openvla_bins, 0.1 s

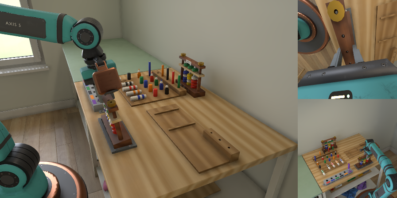R -149 -7 774, 15 86 49, 91 -32 27, 31. Base. Camera 1258, -1 -89 -45

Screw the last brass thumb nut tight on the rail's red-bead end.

129 127 128 127 127 129 0 128 128 128
